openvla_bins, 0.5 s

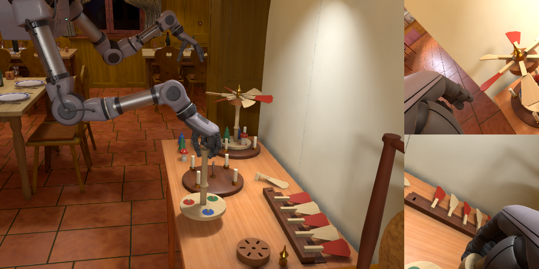R 13 59 1138, -2 94 35, 100 5 -8, 19, tips 12 26 124, 22 60 125, 5 60 125, -12 43 56, -28 40 51. L -61 -376 1799, -3 94 35, -98 4 -17, 96, tips 15 12 123, 26 -105 124, 5 -106 125, -16 -106 122, -40 -102 103. Base. Camera 1526, 3 -94 -35

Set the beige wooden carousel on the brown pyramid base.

109 113 116 129 62 104 11 129 129 128 128 127 128 128 128 128 128 128 128 128 128 128 128 128 128 128 128 128 255 128 128 128 128 128 128 128 128 128 128 128 128 128 128 128 128 128 128
